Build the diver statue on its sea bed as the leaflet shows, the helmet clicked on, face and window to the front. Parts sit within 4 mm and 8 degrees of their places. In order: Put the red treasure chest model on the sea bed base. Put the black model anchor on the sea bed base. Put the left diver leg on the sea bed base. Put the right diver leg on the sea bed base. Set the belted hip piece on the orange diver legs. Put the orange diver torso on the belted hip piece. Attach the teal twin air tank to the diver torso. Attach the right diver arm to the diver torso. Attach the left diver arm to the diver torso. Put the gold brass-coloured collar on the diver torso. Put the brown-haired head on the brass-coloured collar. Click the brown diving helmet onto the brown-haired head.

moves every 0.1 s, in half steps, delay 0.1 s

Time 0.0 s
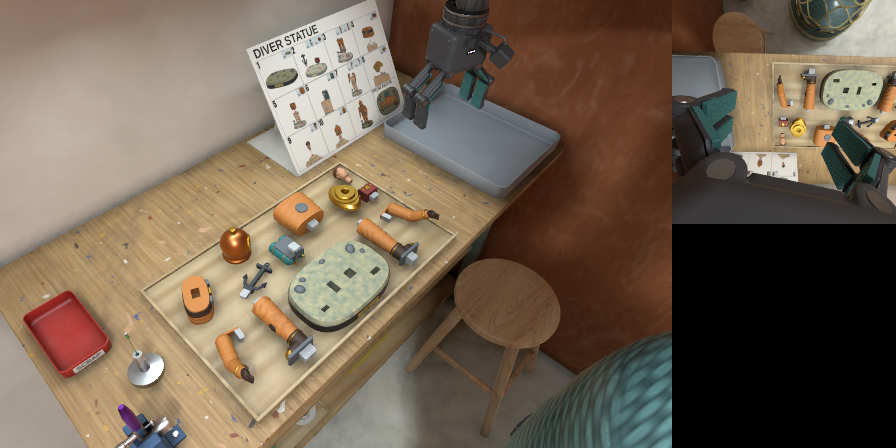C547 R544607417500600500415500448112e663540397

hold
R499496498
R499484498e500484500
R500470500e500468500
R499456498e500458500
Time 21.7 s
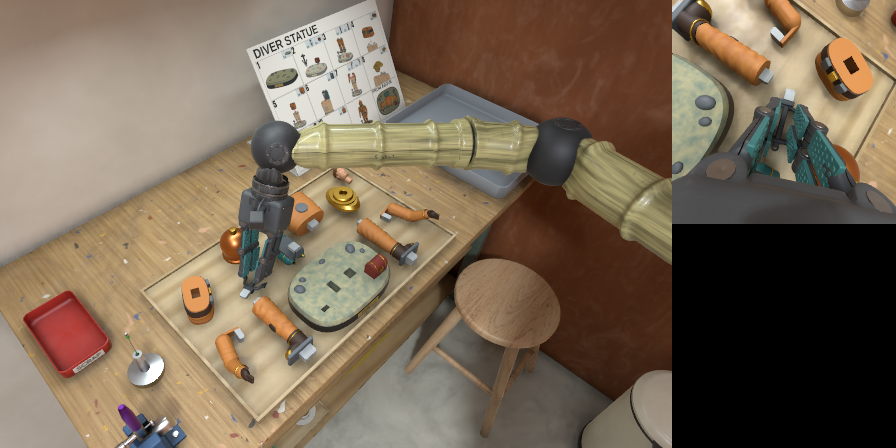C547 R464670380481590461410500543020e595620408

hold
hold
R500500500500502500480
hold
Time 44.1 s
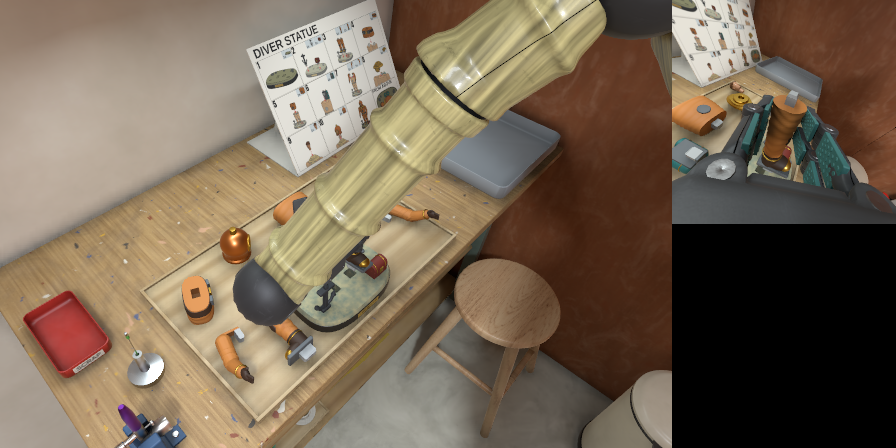C547 R506637379548531582588492452037e552524340

R499526498514502501500
R500522500
hold
R502502499
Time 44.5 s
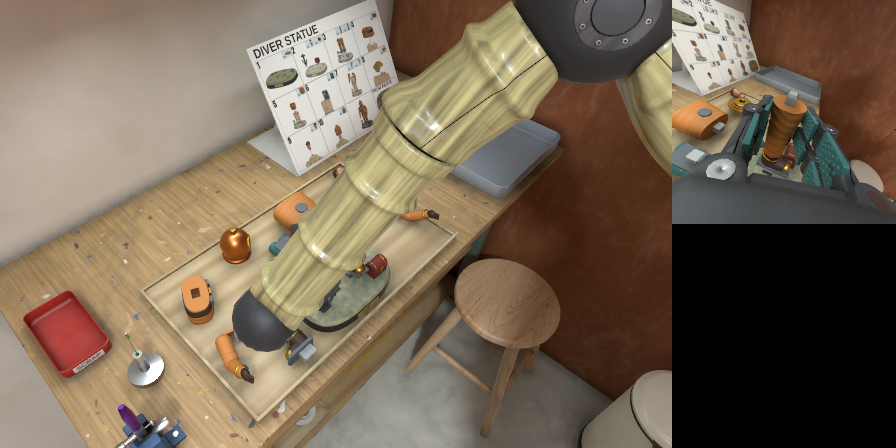C547 R506643378549521585587500450037e544530335

hold
hold
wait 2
R500500500501500502500
hold
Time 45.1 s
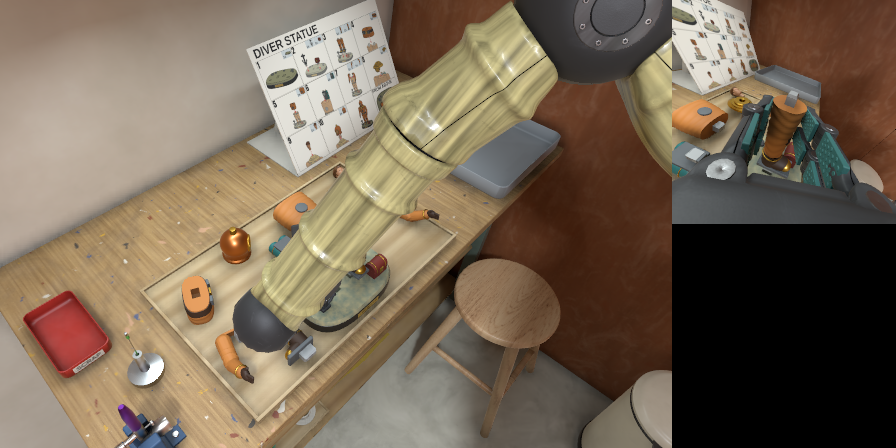C547 R506643378548521585587500450037e544531335

hold
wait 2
R499500498502498499500
R499502498
R502506499
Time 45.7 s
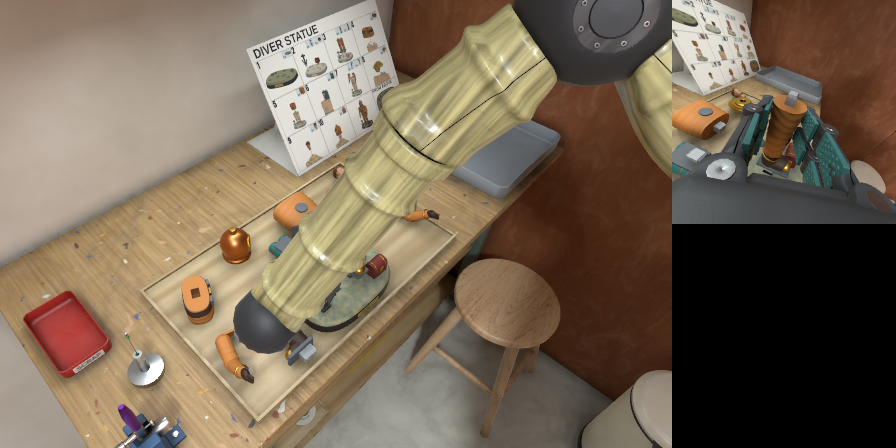C547 R506643378548521585587501451037e544531334

R502508499
R500510500
R500510500
R500510500
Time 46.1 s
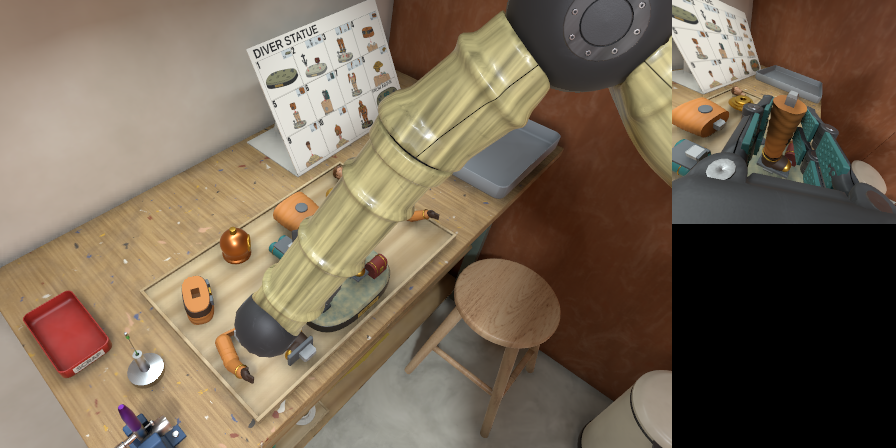C547 R506645378548521585587501451037e543532334

R500510500
R502508499
R502508499
R499510498
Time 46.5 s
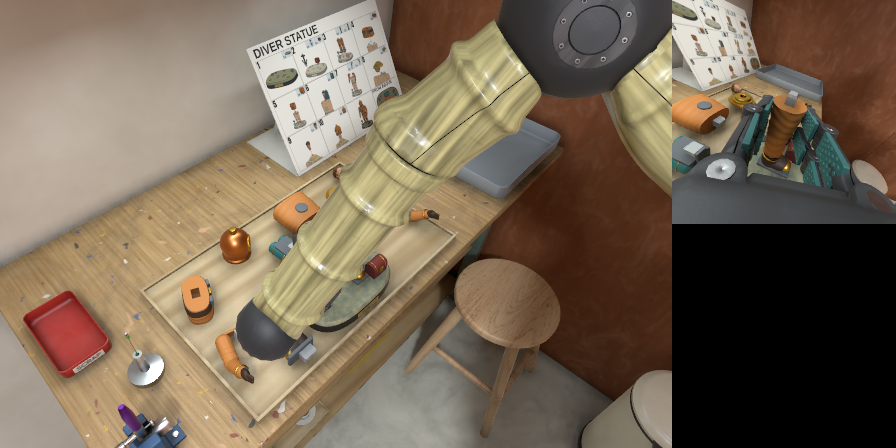C547 R506648378548521585587501451037e542534335

R499508498
hold
hold
R500498500500500500500
hold
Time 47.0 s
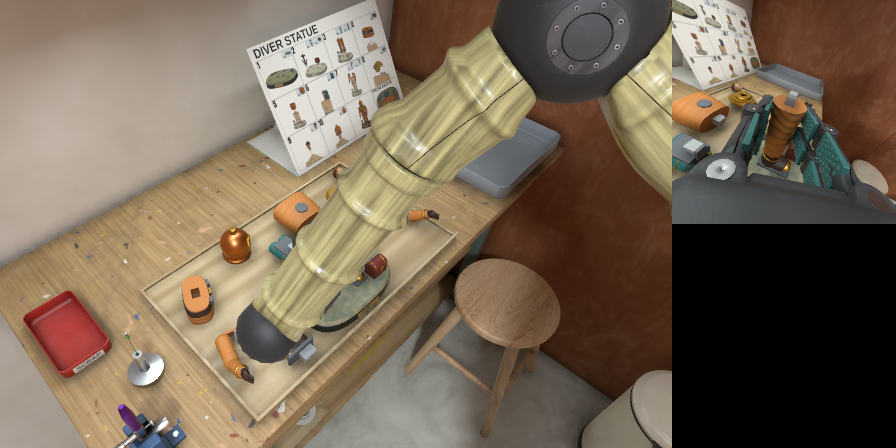C547 R506649378548520585587501451037e541535335

hold
hold
R500500500500500500513
hold
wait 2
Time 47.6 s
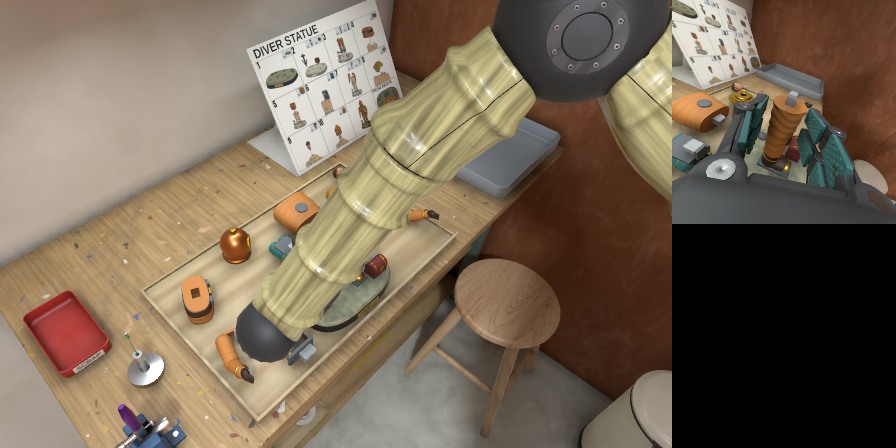C547 R506649378548520585587501451051e542535335

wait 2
R496498490
R490498479
R482492468493500498500
R474488461482498494496
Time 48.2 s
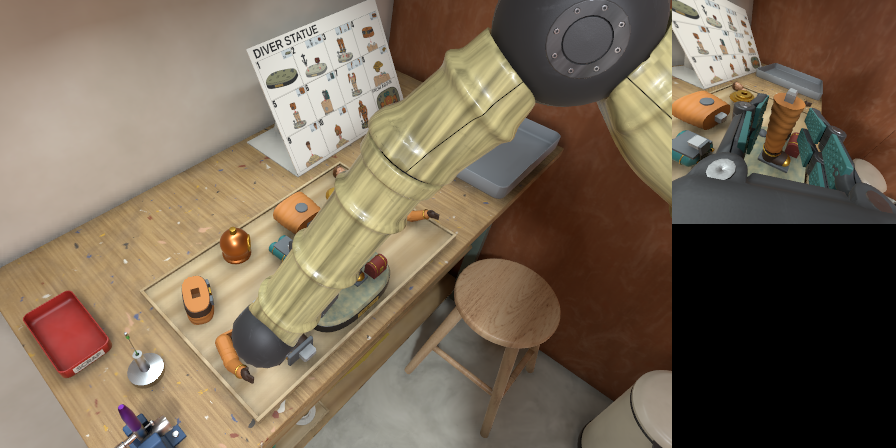C547 R504648375548521585587500451050e541535334

R471484464467496489500
R468486469453494485492
R462488480446492486500
R457490487441488487495
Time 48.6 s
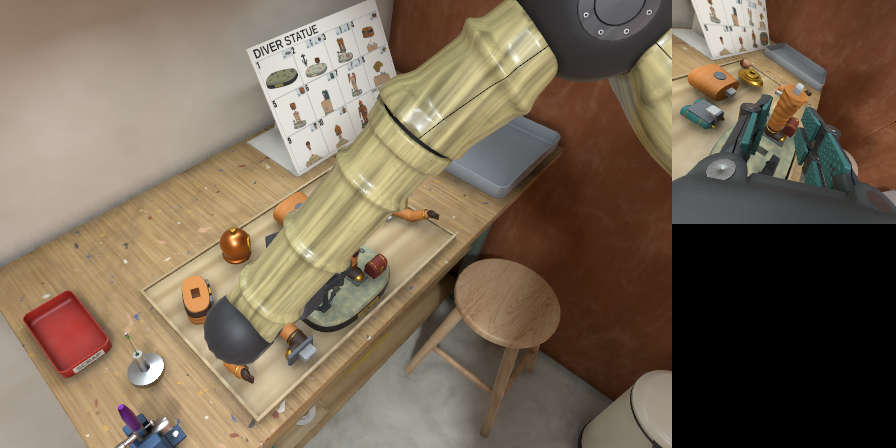C547 R497645367547539579588480457041e545531338

R454494493441484487500
R451498498443482489496
R449502505444478493500
R446506508444476496497
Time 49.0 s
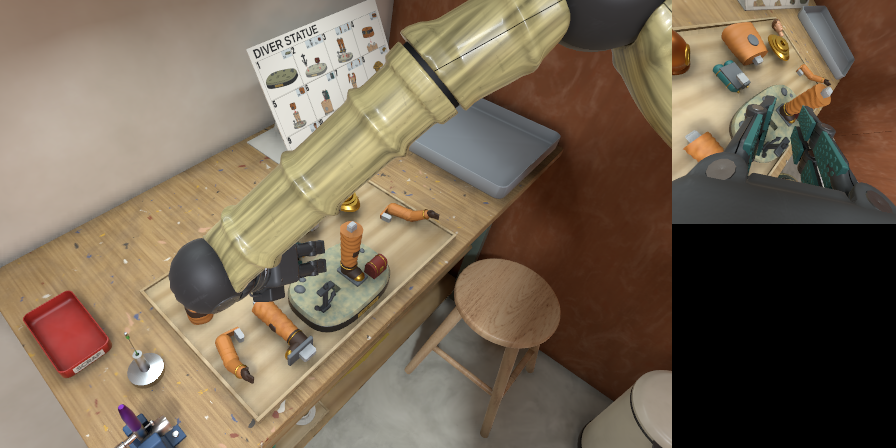C547 R487644366544566561589458482032e553532352

R447508509445474498500
R447512512446472499500
R448516513446470502500
R450518512446468505500
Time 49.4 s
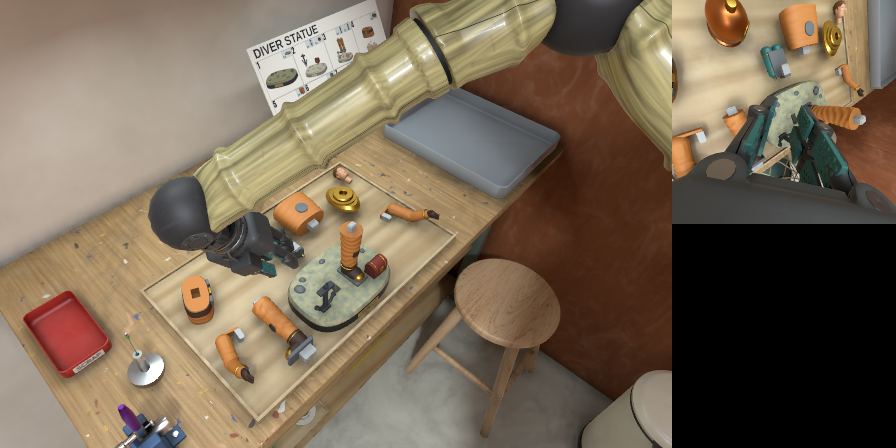C547 R475646367535585538588456517029e559541367

R454522511450466509500
R458526510452464512500
R463530506452464515500
R470536505453466517500
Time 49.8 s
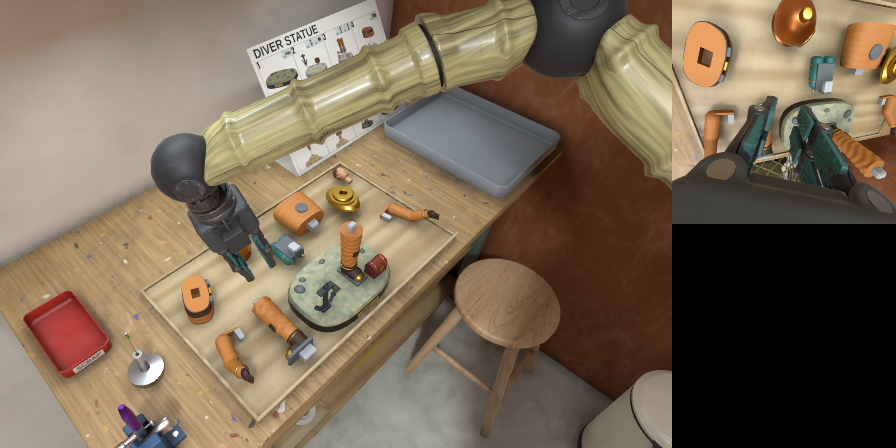C547 R465650369523597511581474553029e564554380

R480542501461470516500
R487544498471476515500
R495538494482486510500
R502528496
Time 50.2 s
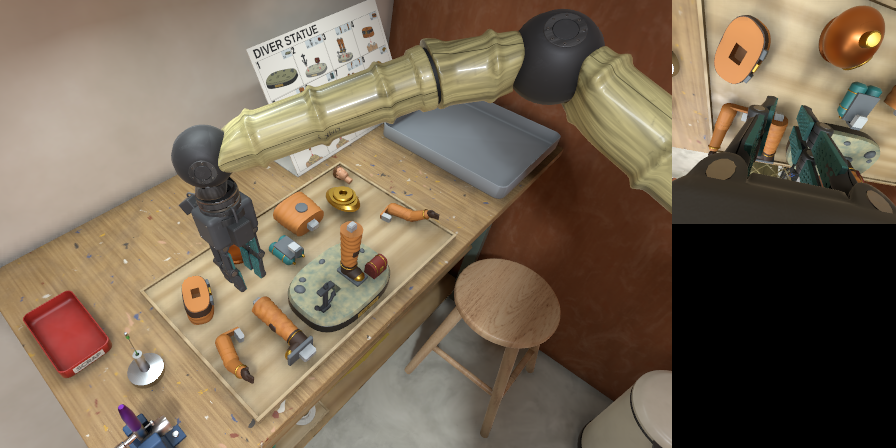C547 R461659369513599489570499572029e568569390

R503514497498498501500
hold
hold
hold
hold
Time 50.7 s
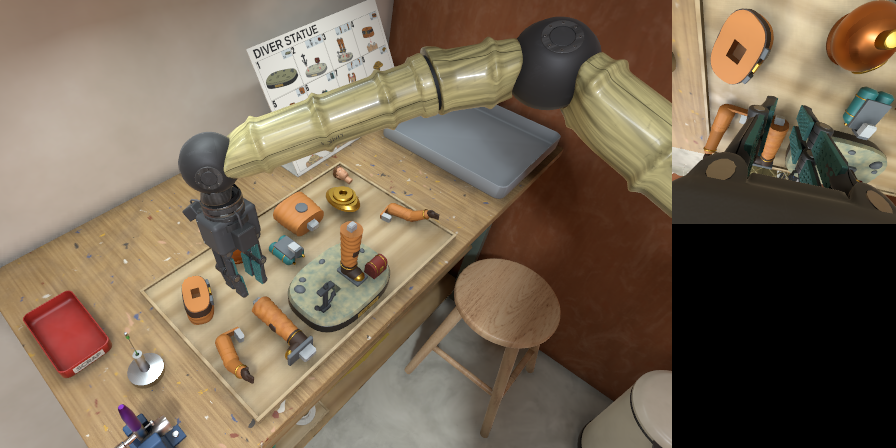C547 R462662369512599488569501573029e569572392

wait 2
R499506498
R500514497
R502526496499500498500
R503534495
R503540495
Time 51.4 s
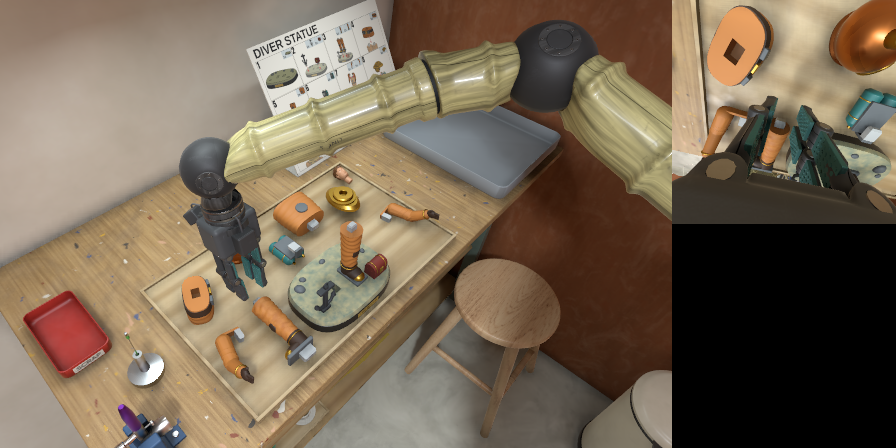C547 R462665369512598488569501573029e569573392

R503536495
R505524496
R503514497
hold
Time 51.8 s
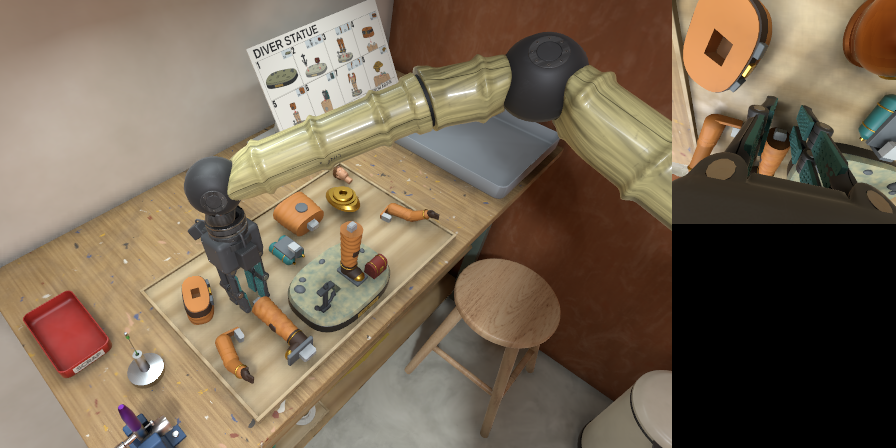C547 R462672367513598487569501573029e568577392

R500502500
R500500500500502500471
hold
hold
